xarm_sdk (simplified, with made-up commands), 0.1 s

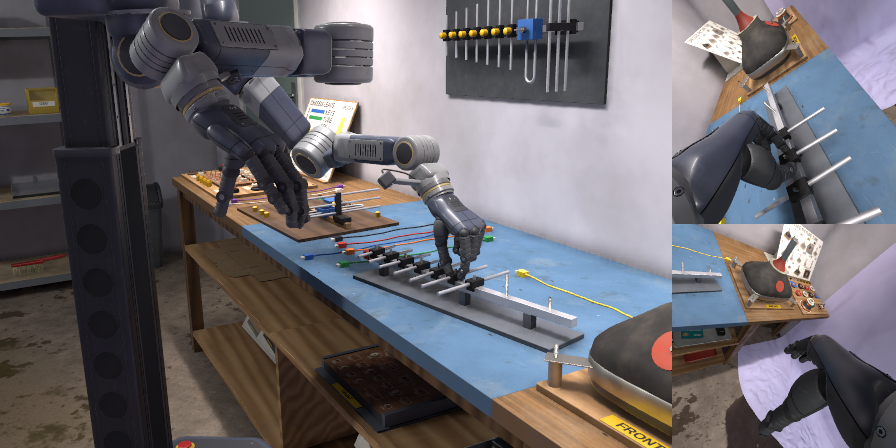R 291 -460 264, 0 0 -100, 94 -34 0, 96, tips 15 -12 123, 21 106 124, 4 106 125, -13 107 122, -28 104 102. L 566 -106 65, 1 -5 -100, -67 74 -4, 6, tips 16 -32 124, 16 -60 126, 7 -45 63, -10 -43 56, -22 -42 51. Base. Camera 464 -1270 452, -9 97 -24, 100 9 -4
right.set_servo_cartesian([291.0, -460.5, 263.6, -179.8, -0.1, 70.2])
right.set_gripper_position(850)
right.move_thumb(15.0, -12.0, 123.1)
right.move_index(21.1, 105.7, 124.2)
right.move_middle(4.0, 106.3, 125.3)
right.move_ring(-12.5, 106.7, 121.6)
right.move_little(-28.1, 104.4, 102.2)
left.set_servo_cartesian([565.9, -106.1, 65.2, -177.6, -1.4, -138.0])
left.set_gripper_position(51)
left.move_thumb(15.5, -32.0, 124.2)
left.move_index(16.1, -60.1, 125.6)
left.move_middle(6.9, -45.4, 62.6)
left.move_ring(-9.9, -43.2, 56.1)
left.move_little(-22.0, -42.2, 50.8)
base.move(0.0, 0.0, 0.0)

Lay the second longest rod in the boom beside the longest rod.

right.set_servo_cartesian([291.4, -460.7, 263.4, -179.8, -0.1, 70.2])
left.set_servo_cartesian([565.6, -106.3, 64.2, -177.6, -1.5, -138.0])
left.set_gripper_position(0)
left.move_thumb(16.0, -34.0, 123.2)
left.move_index(16.6, -57.1, 124.6)
left.move_middle(6.8, -44.5, 63.0)
left.move_ring(-10.0, -43.4, 56.0)
left.move_little(-21.6, -42.2, 50.7)
